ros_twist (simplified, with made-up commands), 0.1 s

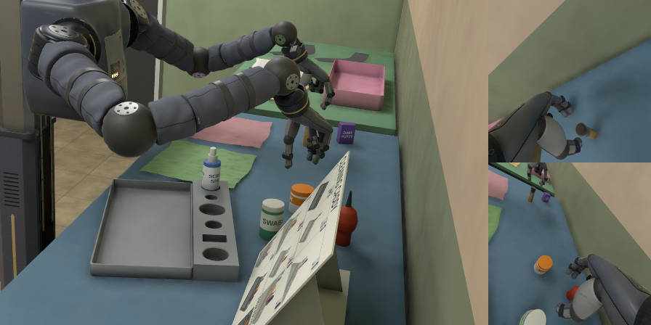R 589 -189 171, -1 0 -100, 68 73 0, 55, tips 15 11 124, 24 82 125, 6 82 125, -10 40 65, -21 40 59. L 599 373 133, 0 0 -100, -98 -21 0, 49, tips 15 -15 124, 24 -79 125, 6 -79 125, -10 -40 66, -21 -39 59. Base. Camera 594 -1490 669, -9 92 -37, 99 13 9

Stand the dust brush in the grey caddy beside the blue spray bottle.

right_twist: {linear: {x: 0.041, y: -0.015, z: -0.002}, angular: {x: 0.02, y: 0.00, z: -0.10}}
right_gripper: {position: 0.056}
right_thumb: {thumb_x: 0.000, thumb_y: 0.000, thumb_z: 0.000}
right_index: {index_x: 0.000, index_y: 0.000, index_z: 0.000}
right_middle: {middle_x: 0.000, middle_y: 0.000, middle_z: 0.000}
right_ring: {ring_x: 0.000, ring_y: 0.000, ring_z: 0.000}
right_little: {little_x: 0.000, little_y: 0.000, little_z: 0.000}
left_twist: {linear: {x: 0.000, y: 0.000, z: 0.000}, angular: {x: 0.00, y: 0.00, z: 0.00}}
left_gripper: {position: 0.049}
left_thumb: {thumb_x: 0.000, thumb_y: 0.000, thumb_z: 0.000}
left_index: {index_x: 0.000, index_y: 0.000, index_z: 0.000}
left_middle: {middle_x: 0.000, middle_y: 0.000, middle_z: 0.000}
left_ring: {ring_x: 0.000, ring_y: 0.000, ring_z: 0.000}
left_little: {little_x: 0.000, little_y: 0.000, little_z: 0.000}
cmd_vel: {linear: {x: 0.000, y: 0.000}, angular: {z: 0.00}}
